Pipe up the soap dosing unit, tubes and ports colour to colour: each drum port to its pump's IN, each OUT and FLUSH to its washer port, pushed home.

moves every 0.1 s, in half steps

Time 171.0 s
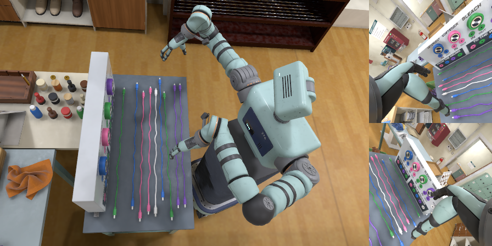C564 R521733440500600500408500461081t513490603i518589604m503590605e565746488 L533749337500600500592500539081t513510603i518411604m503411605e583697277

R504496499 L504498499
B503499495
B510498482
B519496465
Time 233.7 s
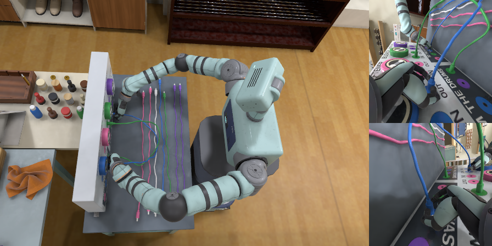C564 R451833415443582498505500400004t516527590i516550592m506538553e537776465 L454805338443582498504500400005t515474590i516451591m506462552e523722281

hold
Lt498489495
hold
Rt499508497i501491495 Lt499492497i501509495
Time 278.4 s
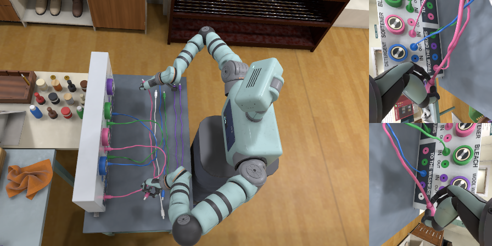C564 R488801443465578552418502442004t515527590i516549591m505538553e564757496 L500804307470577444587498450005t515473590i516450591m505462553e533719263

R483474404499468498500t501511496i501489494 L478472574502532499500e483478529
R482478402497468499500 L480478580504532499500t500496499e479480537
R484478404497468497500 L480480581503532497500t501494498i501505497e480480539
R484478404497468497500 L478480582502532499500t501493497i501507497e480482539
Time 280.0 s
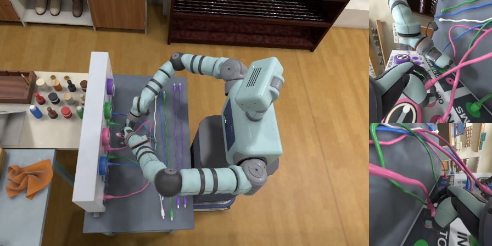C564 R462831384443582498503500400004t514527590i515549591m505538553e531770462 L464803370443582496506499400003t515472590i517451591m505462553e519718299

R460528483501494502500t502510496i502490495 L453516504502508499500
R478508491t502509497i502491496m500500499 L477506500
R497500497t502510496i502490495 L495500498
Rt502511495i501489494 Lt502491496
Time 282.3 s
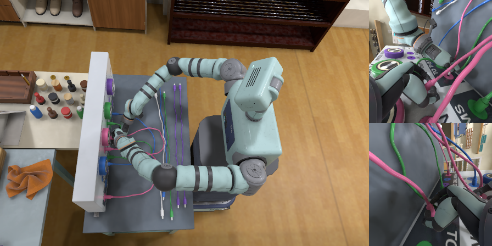C564 R456835383443582498504500400005t514526591i515549592m505538552e527771455 L454810370443582497504500400004t515473590i515451591m505462553e517727306

R490496497 L492496496
R490496497 L493496498
L496496499
Rt501508497i501493497
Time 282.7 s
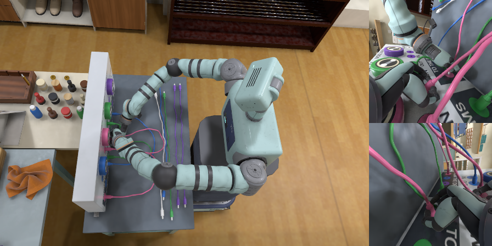C564 R454834383442582498504500400005t514526591i515549592m505538552e526771453 L453810370443582498504500400005t515474591i515451591m505462553e517728307

Rt501509496i501492496 Lt501493497i501506497
Rt502510496i502491496 Lt500492497i501507497
Rt502512495i502489494 Lt501490496i502508496
Rt502513494 L504492499t501489495i502509495
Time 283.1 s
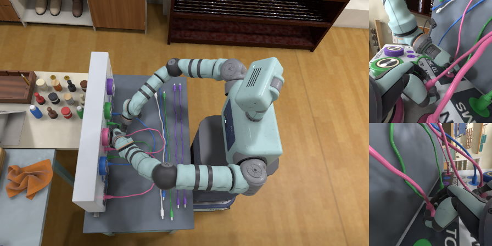C564 R454834383442582498504500400005t514526590i516548592m505538552e526771453 L452810370443582497504500400004t516473590i516451591m505462553e517728307

Rt502514494i502488493 L508488499t501488494i502510494
L508486499
L508486499t500489495
L506484500
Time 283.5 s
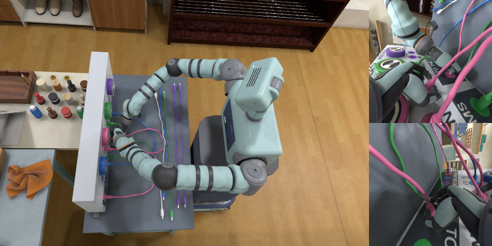C564 R454834383442582498504500400004t514527590i516548592m505538552e526771453 L454809370443582497504500400003t516473590i518451591m505462553e517726306

L506482500
L504482499
L502484499
hold
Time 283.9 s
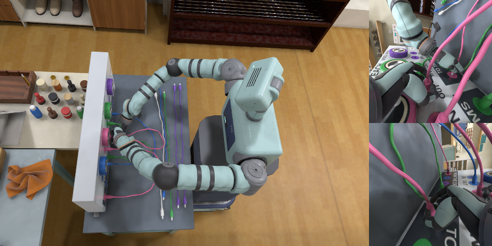C564 R454834383442582498504500400004t514527590i517548592m505538552e526771453 L454806370443582497504500400000t516469589i518455589m505462552e517723305

L502496499i499507497
Lt500491496
hold
Lt500490495i502509496
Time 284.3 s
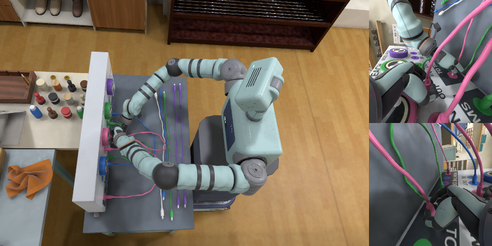C564 R454834383442582498504500400004t514527590i517548592m505538552e526771453 L454806370443582497504500400000t517469590i516455590m505462552e517723306

hold
hold
L499502498
L499508496t500489494i502509495
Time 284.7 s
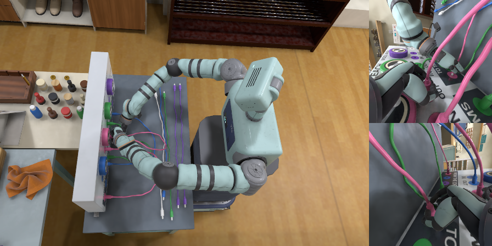C564 R454834383442582498504500400004t514527590i517548592m505538552e526771453 L454806370443582497504500400000t517468590i516458590m505462551e517723306

R499494496 L497504497
R498492494 L497498499t500489494i502508495
R496492495 L496496499t499489495
R495494498 L493496498t500488494i502509495
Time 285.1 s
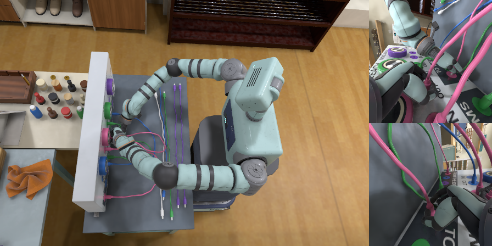C564 R454834382442582498504500400004t515527590i517548592m505538552e526770452 L454807370443582497504500400000t517467590i516459590m505462551e517724306

R492496496 L492498496i502509494
R492500496 L492500494
R493500498 L495500498t499488493
R496498499
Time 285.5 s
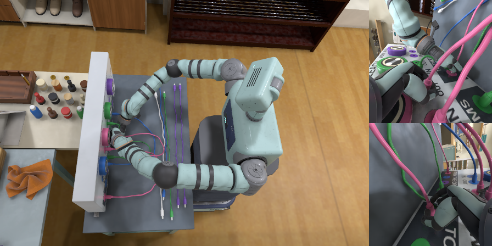C564 R453834382442582498504500400004t515527590i517548592m505538552e526771451 L452807370443582497504500400000t517466591i516459591m505462552e517725307

R497494499
Li502510493
L500496500
hold
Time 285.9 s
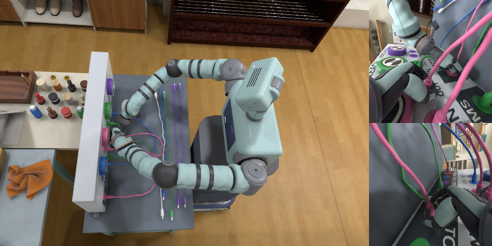C564 R453834382442582498504500400004t515527590i517548592m505538552e526771451 L452807370443582497504500400000t517466591i516459591m505462552e517725307

hold
R501496497m500500501
R504496499t500509496i500492495m500500503
R506496500t499501499i499501498m500499507
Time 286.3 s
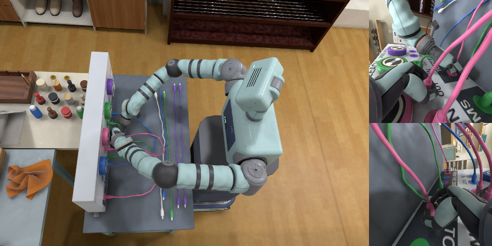C564 R453834382442582498504500400004t515527590i516549592m505538553e526771452 L452807370443582498504500400000t517466591i516459591m505462552e517725307

R508496499t499496501i498507500m500500507
R513496500t500495500i499508500m500500504
R519496500i499507500m500500502
R518496502m500500502
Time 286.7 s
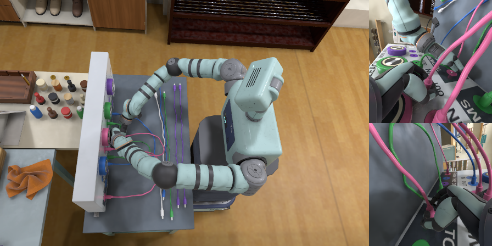C564 R455834382442582498504500400012t514522590i514556592m505537559e526770454 L452807370443582498504500400000t517466591i516459591m505462552e517725307

R515496501i500501500m500500503
Rt500501500i500499500
hold
hold
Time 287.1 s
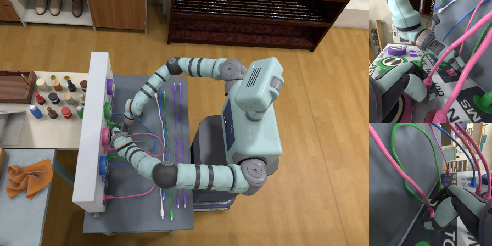C564 R457834383442582498504500400013t514522590i514557591m505537562e527770455 L452807370443582498504500400000t517466591i516459591m505462552e517725307

hold
R504496499
hold
R504496501
hold
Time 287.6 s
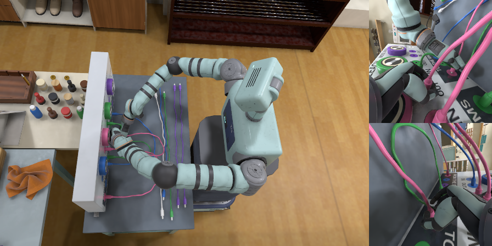C564 R457834383442582498504500400012t514522590i514557591m505537562e527770455 L452807370443582498504500400000t517466591i516459591m505462552e517725307

hold
Rt500502500i500497500
R501496497t500504500i500495500
hold
R502496499t500503500i500495500
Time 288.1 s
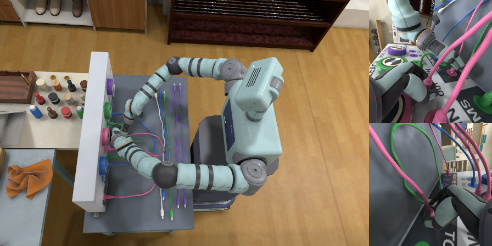C564 R457834383443582498504500400007t514525590i515553592m505537562e527770455 L452807370443582498504500400000t517466591i516459591m505462552e517725307

Rt500502500i500495500
Rt500502500i500495500
Rt500502500i501495500
Rt500502500i501495500
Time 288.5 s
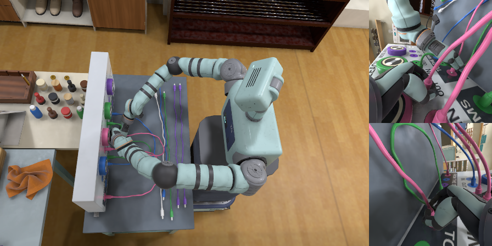C564 R457834383443582498504500400002t515528590i515548592m505537562e527770455 L452807370443582498504500400000t517466591i516459591m505462552e517725307

Rt500498500i501495500
Rt500501499i500498499
R504496499t501507497i501494496m500500498
Rt501511495i501491494m500500497
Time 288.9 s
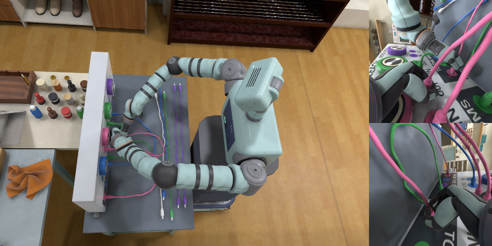C564 R457833383442582498504500400001t515527590i516545592m505537562e527770455 L452807370443582498504500400000t517466591i516459591m505462552e517725307

R500496500i502491494
R496498499t501510495m500500497
R491496499t501510496
R485494499500500500500m500500497
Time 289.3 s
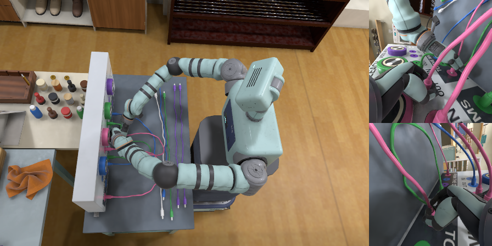C564 R456834383443582498504500400000t515529589i516545591m505537558e527770454 L452807370443582497504500400000t517466591i516459591m505462552e517725307

R482496498
R482498498m500500497 Lt499487493
R481498500
R484498502
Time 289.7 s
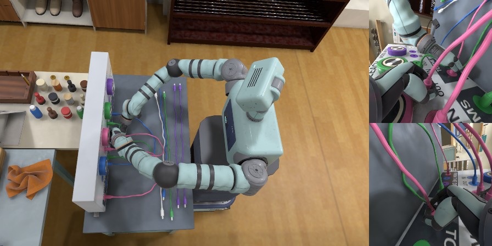C564 R454834382443582498505500400000t516529589i516544590m505537555e526771452 L452807370443582498504500400000t517466591i516459591m505462552e517725307

R486496503m500500498 Lt499488493i502509493
R487494505
L500498500
R486494503
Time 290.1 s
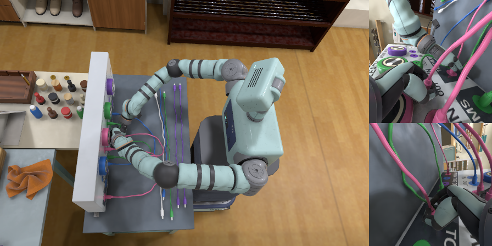C564 R454834382443582498505500400000t516529589i516545590m505537553e526771452 L452807370443582498504500400000t517466591i516459591m505462552e517725307

hold
hold
R497492503t500508498i501494498e495490504 L517494500
R507492502t499501500i500501501m500500504e495486510 L538490499500498500500
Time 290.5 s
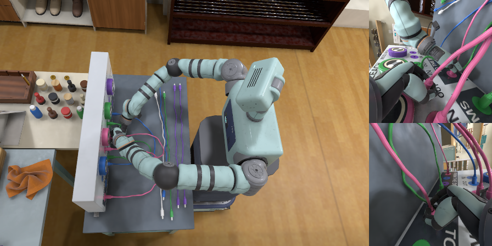C564 R454834382442582498504500400000t516530590i516545591m505537553e526770452 L455806370443582497505500400000t517466591i516459591m505462552e517724306

R507492502t498494501i498510501m500499508 L549478489498490501500t499491495i501506495
Rt499491502i498513501m500500507 L556462480498482501500t499490494i501507495
R508492499t499491501i498512500m500500505 L560450472498476501500t500489493i502509493
R512490498t499495500i498509500m500500504 L560444466498470501500t500488492i501510492
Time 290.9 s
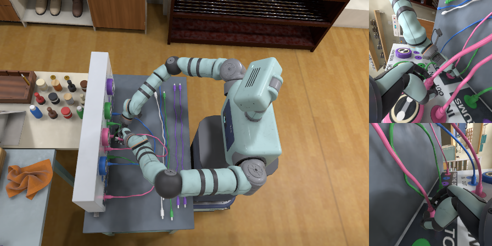C564 R455833383443582498504500400014t514521591i514558591m505537561e526769454 L466798365443581488519499402000t516466591i517458591m505462552e519716298

R516484498m500500503 L560444459498468501500
R516482498i499503500m500500501 L547458464498474501500e518458479
R510488499i500499500 L523480481e509476497
Ri500497500
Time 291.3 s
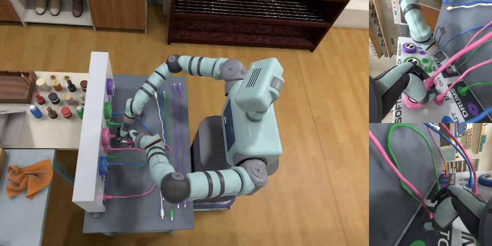C564 R457831383443582498504500400016t514520591i514561591m505536563e526768456 L474791359445581479533498406000t516466591i516458591m505462552e523707293

Lt500490494i502508494
Rt500501500 Lt499493496i501506496
L504496499t499494497i501505497
hold
